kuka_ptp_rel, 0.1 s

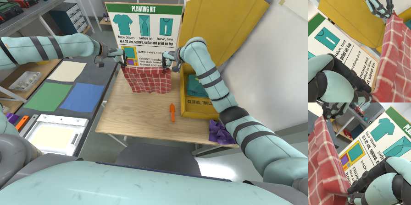R joints 51 16 -24 93 64 -88 29, 552 8 1063, 17 17 -97, 69 68 24, 0, tips 13 33 105, 19 42 105, 3 43 105. L joints 79 76 -86 99 115 -27 -10, 548 226 1062, 17 -17 -97, -69 69 -24, 0, tips 12 -32 105, 18 -42 105, 4 -41 105. Torso joints 326. Base. Head 7 55. Camera 90 10 1441, 52 7 -85, 12 -99 -1

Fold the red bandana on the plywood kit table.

R: PTP_REL {A1 -0.03, A2 0.02, A3 0.00, A4 0.08, A5 0.01, A6 -0.03, A7 0.04}
L: PTP_REL {A1 -0.04, A2 -0.18, A3 0.07, A4 -0.23, A5 0.05, A6 -0.05, A7 -0.08}
